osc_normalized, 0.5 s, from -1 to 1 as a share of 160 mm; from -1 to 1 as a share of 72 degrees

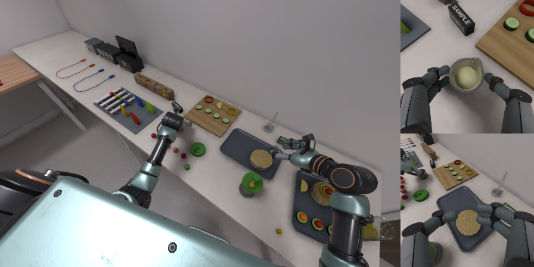R 524 -148 185, 63 53 -57, 65 -76 0, 29, tips 0 -24 130, 12 22 131, -12 22 131. L 598 321 36, 56 24 -79, 38 -93 -1, 64, tips 0 41 146, 12 -40 147, -12 -40 147. Base. Head 20 53. Camera 123 25 684, 57 21 -80, 34 -94 0

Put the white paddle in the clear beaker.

[0.503, -0.079, -0.171, 0.134, -0.170, -0.005, 0.55, 0.000, 0.000, 0.000, 0.000, 0.000, 0.000, 0.000, 0.000, 0.000, -0.134, -0.050, 0.242, 0.000, 0.000, 0.000, -0.45, 0.000, 0.062, 0.000, 0.000, -0.062, 0.000, 0.000, -0.062, 0.000, 0.000, 0.000, 0.000, 0.000, 0.000]
